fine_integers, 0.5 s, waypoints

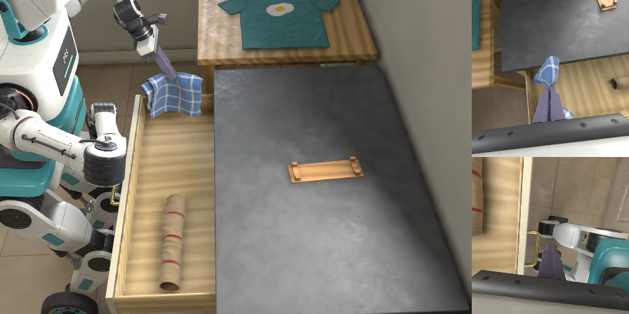R 191 -127 774, -23 -1 -97, -97 -1 23, 0. L 396 202 907, 41 1 -91, 2 -100 0, 3. Base. Camera 600 -1196 1962, 0 70 -72, 100 -1 -1
19061,-12714,77442,21054,-20830,-2289,0,39631,20173,90695,-30686,-258,-6560,334,0,0,0

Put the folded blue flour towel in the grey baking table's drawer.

18391,-10345,72939,21066,-20799,-2523,0,39021,18286,79939,-30707,-214,-6503,0,-13,3,-1
